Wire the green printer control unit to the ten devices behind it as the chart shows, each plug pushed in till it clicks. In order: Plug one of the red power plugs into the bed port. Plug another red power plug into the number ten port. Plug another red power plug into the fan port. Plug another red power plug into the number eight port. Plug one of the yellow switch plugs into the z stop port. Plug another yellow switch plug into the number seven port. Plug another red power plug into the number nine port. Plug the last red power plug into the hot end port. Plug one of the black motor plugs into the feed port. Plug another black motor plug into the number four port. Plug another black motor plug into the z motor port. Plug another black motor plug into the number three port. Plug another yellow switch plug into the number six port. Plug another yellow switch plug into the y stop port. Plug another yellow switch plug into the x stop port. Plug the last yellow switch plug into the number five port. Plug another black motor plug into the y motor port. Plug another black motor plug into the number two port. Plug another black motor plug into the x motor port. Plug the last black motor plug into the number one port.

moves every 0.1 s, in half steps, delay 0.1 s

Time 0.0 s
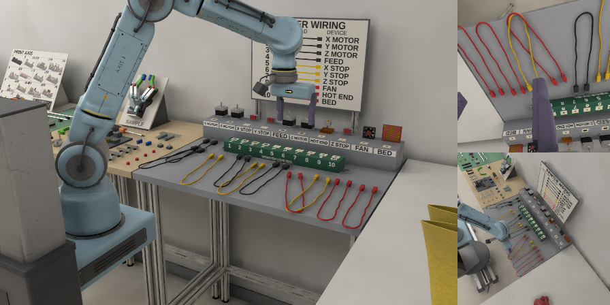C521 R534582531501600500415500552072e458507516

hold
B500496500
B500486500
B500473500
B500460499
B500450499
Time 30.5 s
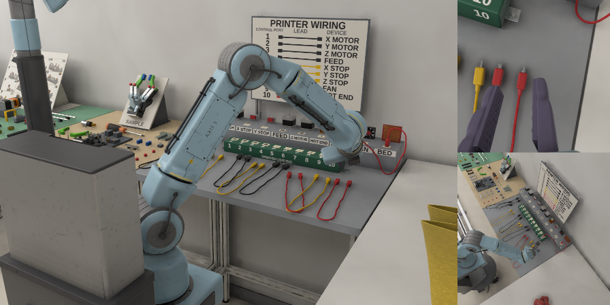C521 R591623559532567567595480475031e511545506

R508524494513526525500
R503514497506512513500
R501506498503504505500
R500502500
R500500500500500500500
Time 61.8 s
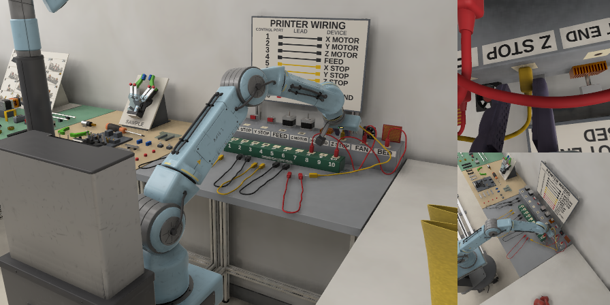C521 R592615613536574558415500552022e510561538

R488442479501500503500
R485450476503504511509
R471464455506516534500
R452476427511526556500
R441488405511536575500e484460453
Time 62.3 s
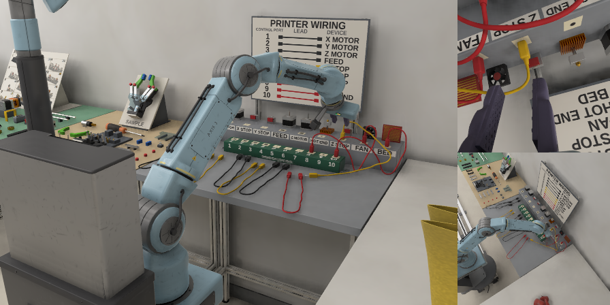C521 R585604602524578558423478561031e505552530

R434500394507542589500
R433522398498546594500
R440544402490546594500
R456564429482546593500
R475578460474546592500
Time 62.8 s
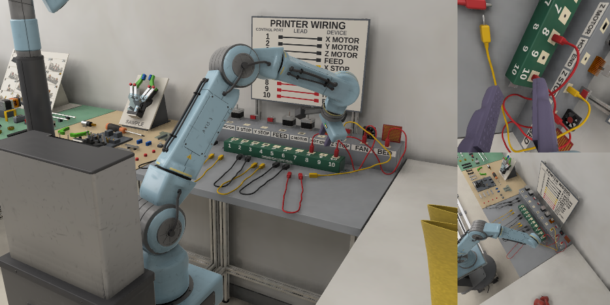C521 R569611577480581555493443582031e506548522

R492582491464544589500
R503574509460540584500
R515552526458534575500
R522530537461526561500
R518514533473516537500
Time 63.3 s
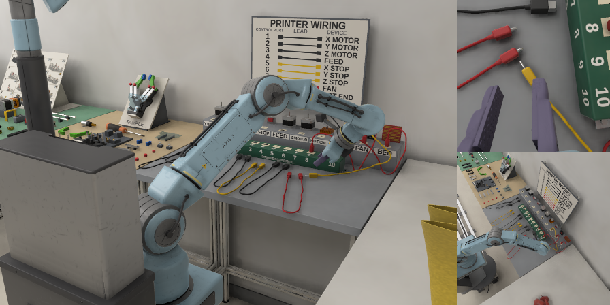C521 R570626580442570542551491586031e527572531

R513506523488508517500
R505500510496504505500
hold
hold
hold
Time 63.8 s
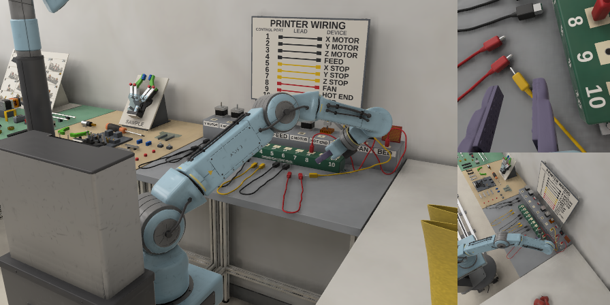C521 R572627583438567540554500584031e530578533

R495506503500500500503
R487514502
R480528502
R477538501
R482544503
R489540503
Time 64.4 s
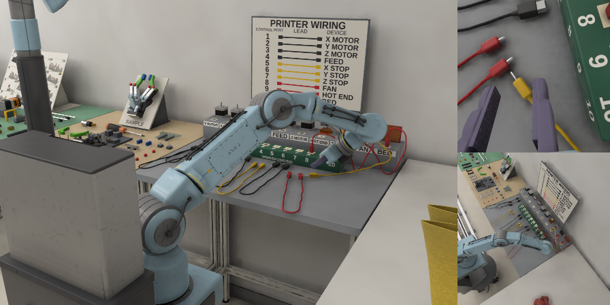C521 R568634584438567540555500584034e527577535

R498532499
R499520497499500502487
R497508497
R496502494500500500485
R496500492
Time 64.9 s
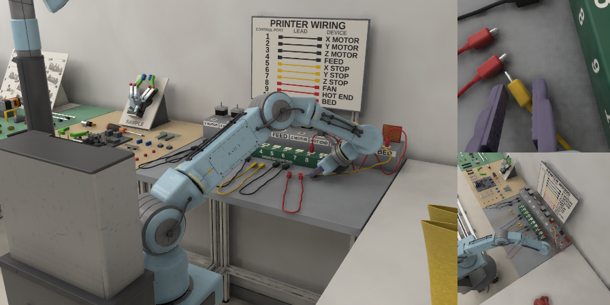C521 R567640584437567540555501584021e528578536

R496500492
hold
R499500497
R500500500500500500492
R500500500500500500492
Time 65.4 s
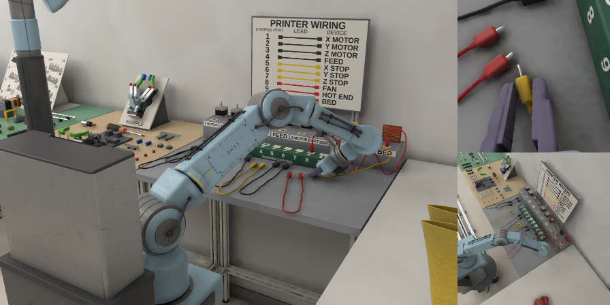C521 R566640582438567540554501584014e527577536

R500500500500500500487
hold
hold
hold
hold
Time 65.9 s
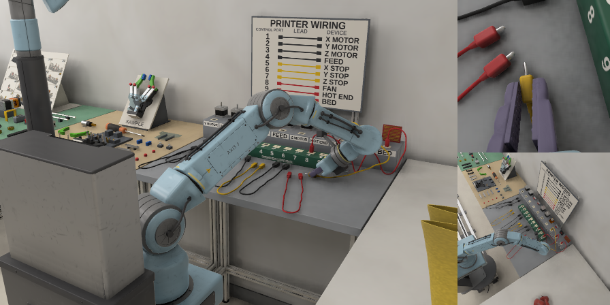C521 R566640582438567540555501584011e527577536

R500492500
R500484500
R500472500503500497500
R499464502507496492500e484478499
R497458508520488473500
R494460517533478452500
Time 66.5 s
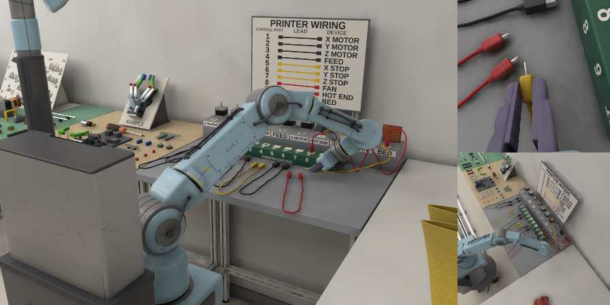C521 R566633582440568542553494585011e523571535

R489460526541468433500
R486464535541460421500
R480470542536456415500
R477478545528456415500
R474490546520456414500
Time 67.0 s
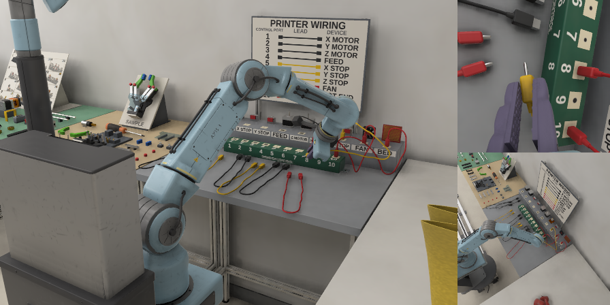C521 R563625590471580553506446584011e509556532

R474498546514456414500e427460499
R476500547505456413500e431468505
R482500549499458413500e444476505
R491498547493462420500
R496500551488466427500
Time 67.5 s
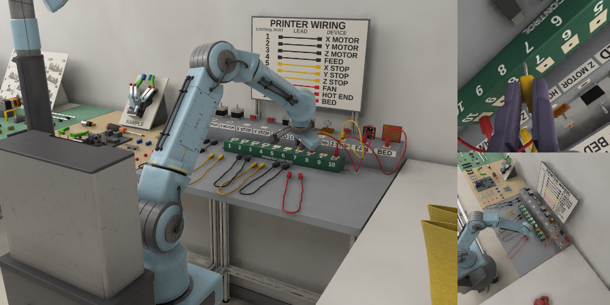C521 R556623604517579558429469563011e489545532

R503502547490474446500
R508504539495486471500
R511504529497496489500
R508502520
R504500508
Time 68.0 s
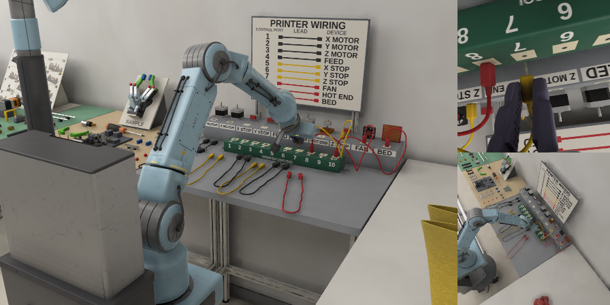C521 R558624614535575557414500552011e487548537

hold
hold
hold
R501506498501500498500
R501510498503500499500
R501510498
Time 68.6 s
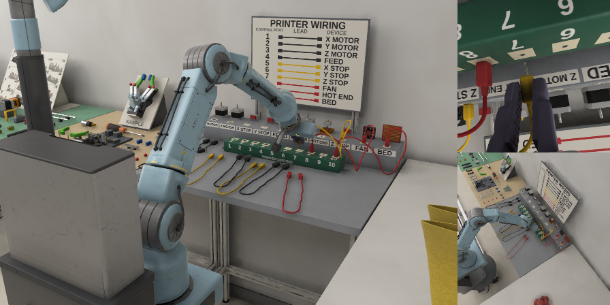C521 R558624614535574557415500552011e488548537

R502508501
R500510500
R500512500
R500514500
R500520500
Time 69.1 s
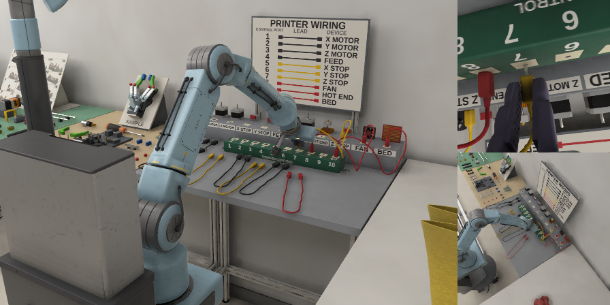C521 R558627614535574558415500552011e490548537

R500524500
R502522501
R502524501
R501526503
hold
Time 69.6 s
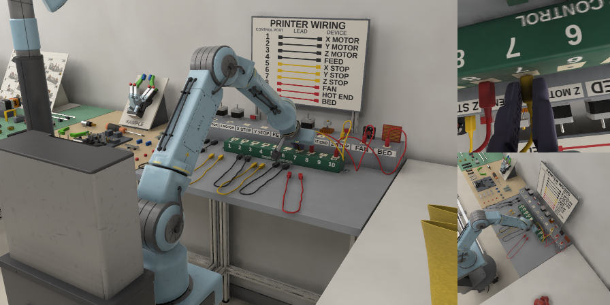C521 R558629614536573558415500552011e493549536

hold
R502514501
R502508501
R502502501
R502498501
hold
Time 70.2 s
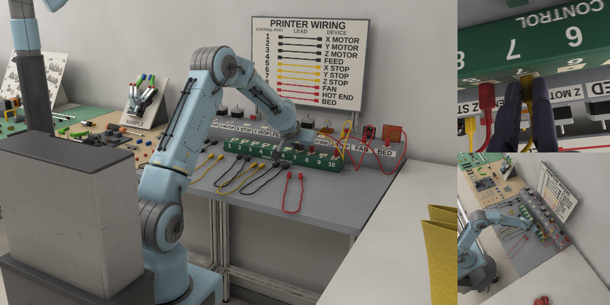C521 R558629614535573558415500552011e492549536

hold
R500506500
R500512500501500498511
R502508501
R502502501
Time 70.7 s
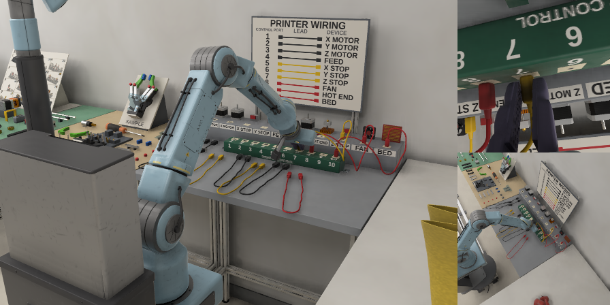C521 R558630614535573558414500552014e492549536

R500492500
R498492499
R493488496
R489478488
R487460481
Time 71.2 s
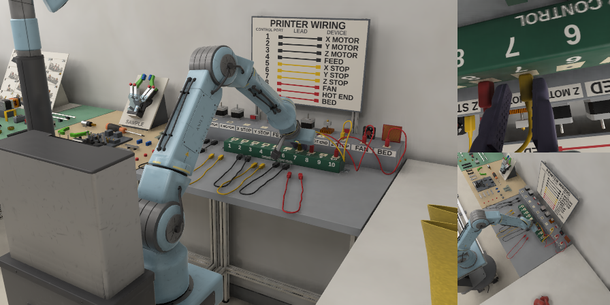C521 R558628614535573558415500552022e491548536

R487448481
R489446484501502503500
R490450484503506505500
R493462477509516518500
R492472466517530531509
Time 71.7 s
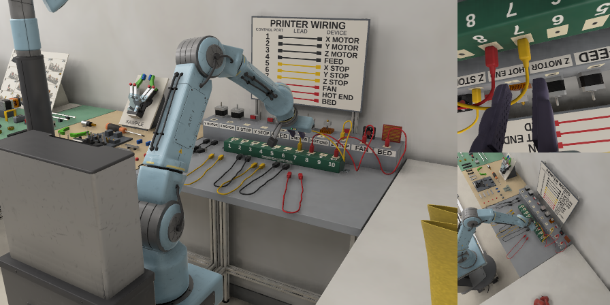C521 R555615608535573558416496555022e482541530

R493486451527546547500e487482470
R490496442533558559500
R492498434534564568500
R495498431532564569500
R497502432531564573500
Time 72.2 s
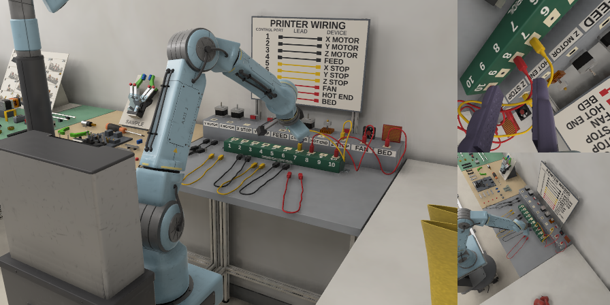C521 R552612593527572563466445577031e480536520

R502502437529562573500
R510506451524562573500
R515514461524562575500
R522526471521560576500
R526534479519560576500
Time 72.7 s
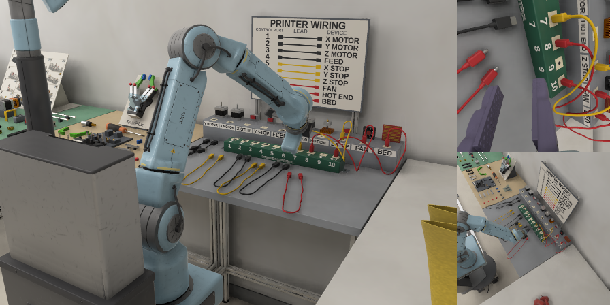C521 R554614579516570569554435554031e484536518

R528540484516562579500
R524540485515560576500
R519540487512552567500
R514536490508542558500
R508526494505526535500
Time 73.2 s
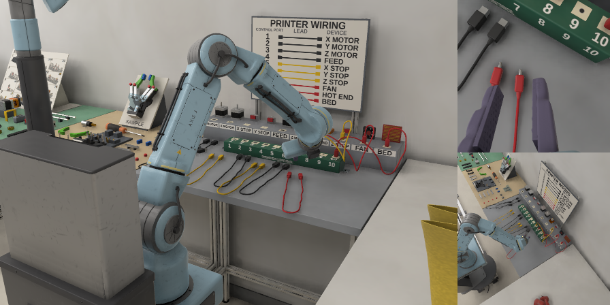C521 R560624575506568573599486505031e494543525

R503518497504514520500
hold
hold
R500500500
hold
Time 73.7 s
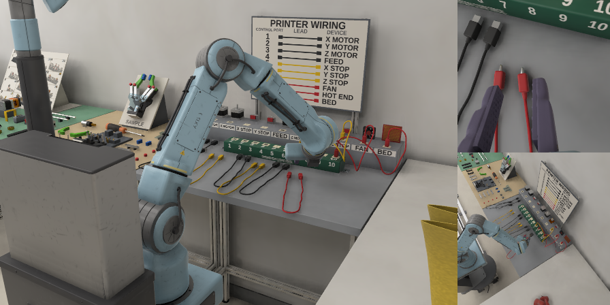C521 R561627575503567574600500495031e496545526

R500502500500502500491
R497506503
R492512510500502500500
R489524515498502499500
R488536517498504499500
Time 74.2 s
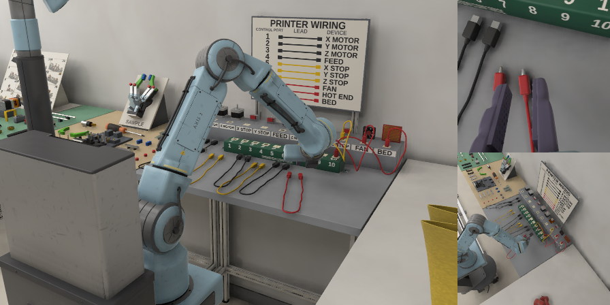C521 R560629576505567574600500494022e495545527

R492540512
R494540506500502500500e506518525
R497528503
R497518501500500500493
R499508497
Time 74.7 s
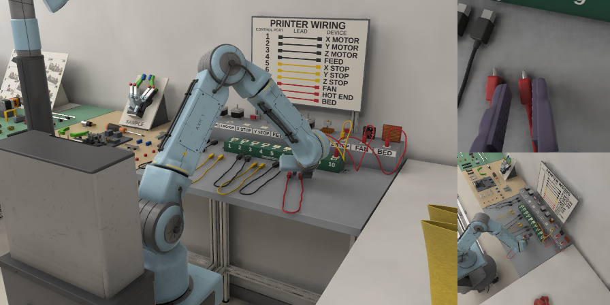C521 R558639579506567574600500492019e497549533

R496504499
hold
R497500501
R499500502500500500484
hold
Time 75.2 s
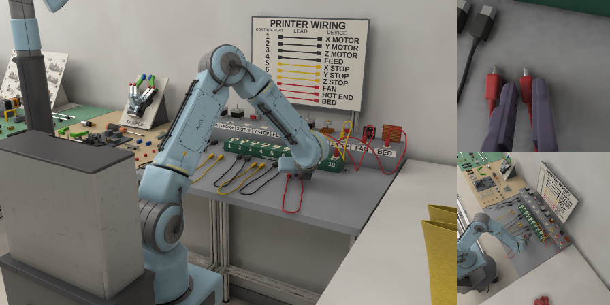C521 R558639579506567574600500492012e497549533

hold
hold
hold
hold
R497494495
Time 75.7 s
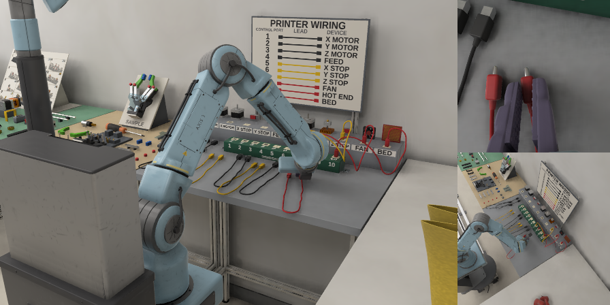C521 R558639579506567574600500492011e497549533

R494488487
R490484484499498496500
R492482485497492489500
R494480492494478473500
R499476497491466457500
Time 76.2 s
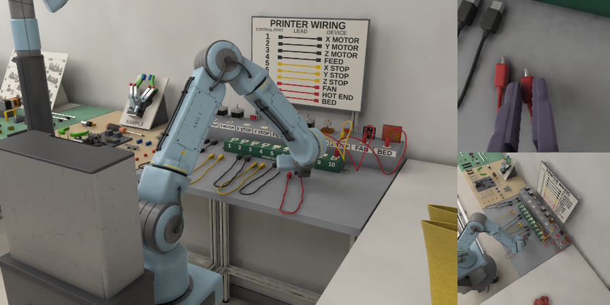C521 R556635576508568573599489500011e494545529

R502476501488454439500
R503478499486442428500
R503478499481438424500
R503476499479436424500
R503476499477436423500
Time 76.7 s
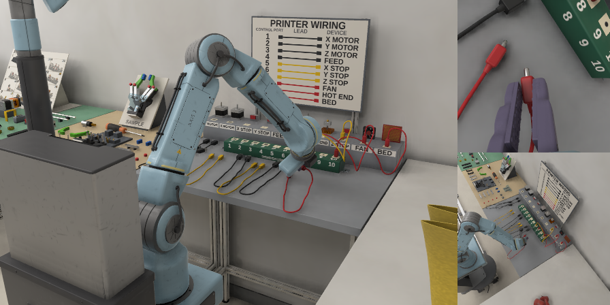C521 R556629575515571569567441545011e490541525

R504478499476436427500
R503482499473436428500
R504484499471434427500
R507490504469434429500
R513496513468434431500
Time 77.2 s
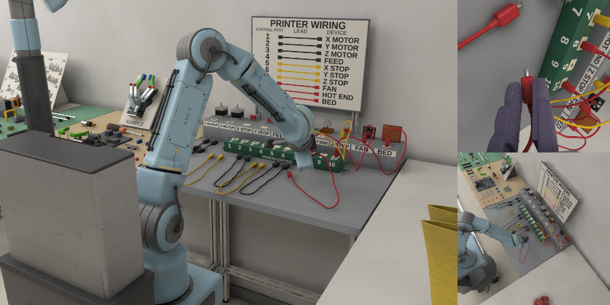C521 R558624575526574563473443578011e485537520

R523502531466434432500
R536502552466438436500
R547504574471448448500e519534557
R553504583477460461500e524544569
R550504584485476476500
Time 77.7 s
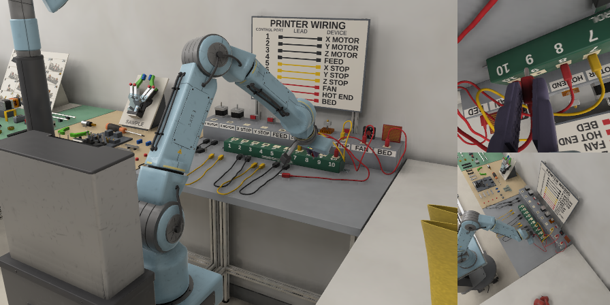C521 R568625591534575557418494557011e489544531

R545502574494490487500
R532502555499496496500
R519502532
R510500514
hold
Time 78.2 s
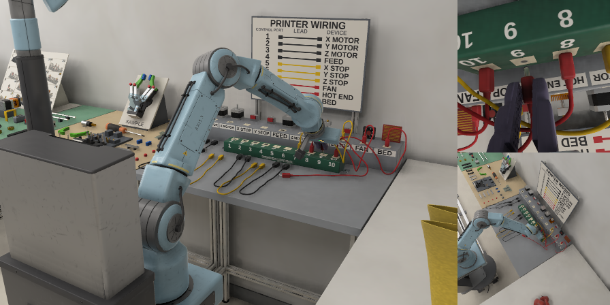C521 R576625603535575557415501552011e493552540

hold
hold
hold
hold
hold
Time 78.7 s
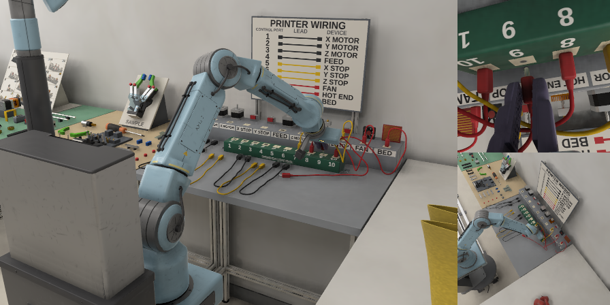C521 R576625603535574557415500553011e493552540

R503502499
R503506497503500499500
R503508499
R503506499
R502508501
R500512500
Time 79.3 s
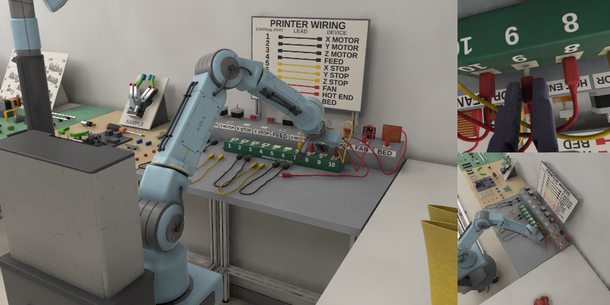C521 R576627603536574557415500553011e495553539

R500512500
R502516501
R500518500
R502522501
R502524501
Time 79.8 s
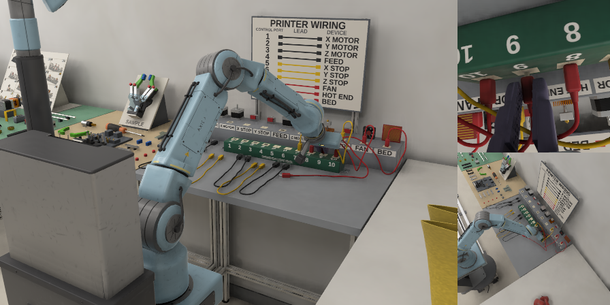C521 R576628603536573558415500552011e496553539

R502526501
R502522501497500501500
hold
R502512501
R502506501
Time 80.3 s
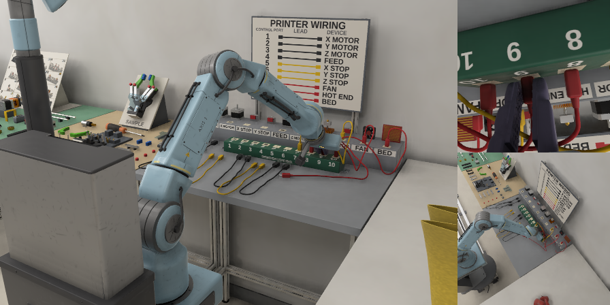C521 R576629603536572558415501552011e496553539

R502500501
R502498501
R502496501
hold
hold
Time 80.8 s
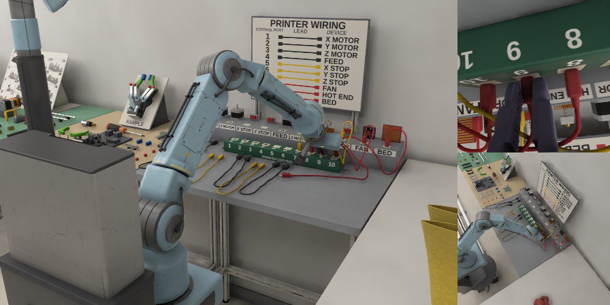C521 R576629603536574557415500552011e496553539

R502504501
R502510501501500498511
R502506501
R502500501
R500494500
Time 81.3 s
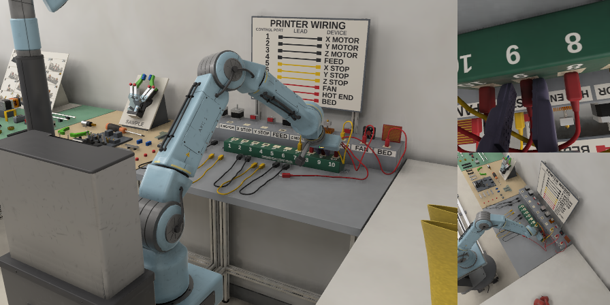C521 R576630603536573558415501552022e496553539

R498492499500500500500
R494490494
R489480488
R489464484
R487452483
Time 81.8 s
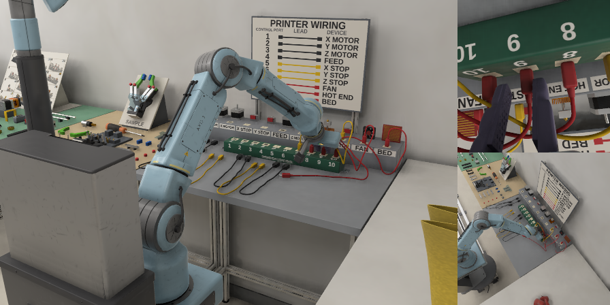C521 R574625601536573558415501552022e493550537

R489448484499500502500
R490452484500502506500
R485460480503508522500
R474470477505514544509e489494496
R464484469501524566500
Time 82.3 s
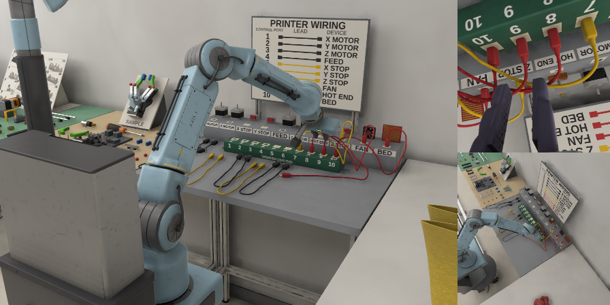C521 R571614596529576558417490555022e489545533

R454496462496532581500
R449502456490536587500
R450504460483538589500
R457510471476538587500
R464516482468538584500
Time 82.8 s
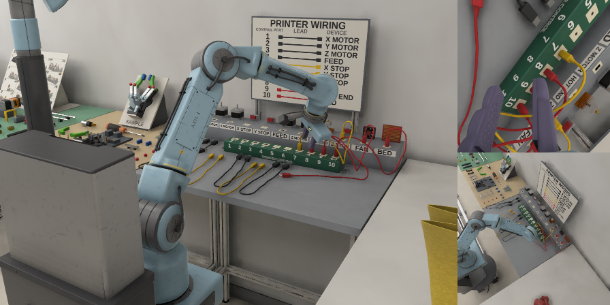C521 R557613585479585548472448581031e495549534

R470532494458536581500
R477544501451534579500
R480550502449530572500
R485548499451524560500
R489540501463516541500
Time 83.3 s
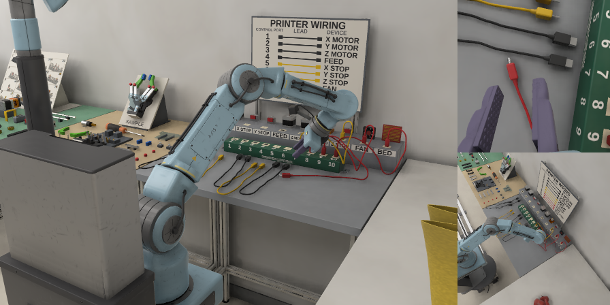C521 R551623584436572526525488596031e511566542

R496528501480508523500
R496514499492504512500
hold
R500500500500500500500
hold
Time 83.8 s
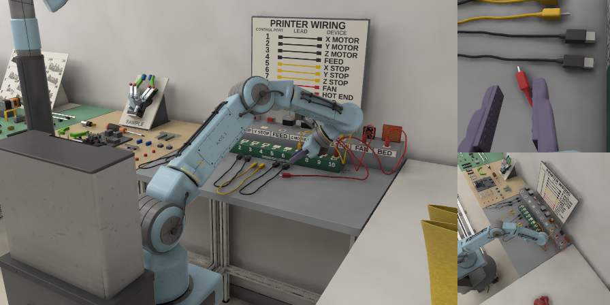C521 R550627585429567522530500596031e515570543

R500502500500498500496
R492506499
R486514498500498500500e485500512
R478526495499496497500
R477538494499494497500
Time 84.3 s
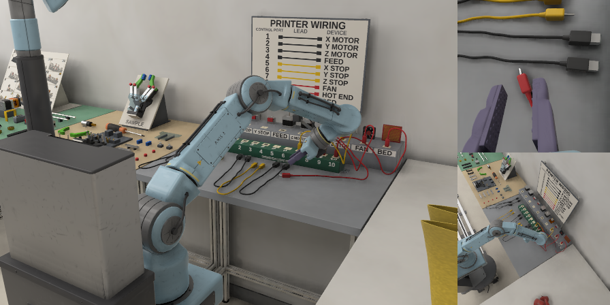C521 R547630584429567520528500596027e513570545

R482542496
R490542499
R496532499
R499518497500500500488
R500508494
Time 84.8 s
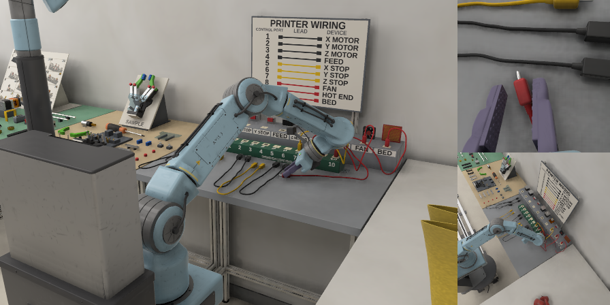C521 R545639583429568519526500597026e512573548

R498504493
R500500494
hold
hold
R500500500500500500492
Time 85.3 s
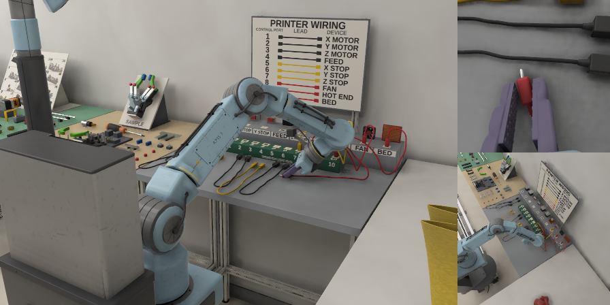C521 R545640582429567519526500597015e512572548

R500500500500500500492
R500500500500500500493
R500500500500500500494
R499500502500500500494
R499500502500500500494
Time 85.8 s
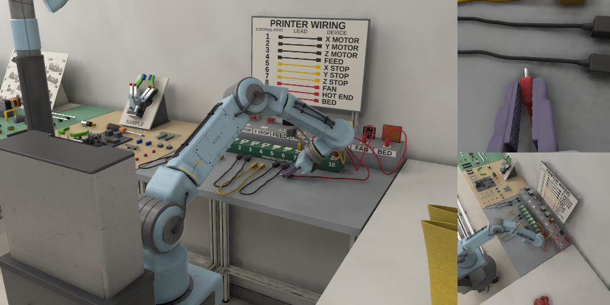C521 R545640582429567519526500597011e512572548

hold
hold
R500488500
R500472500
R500448500503498497500
R503432503509496492500
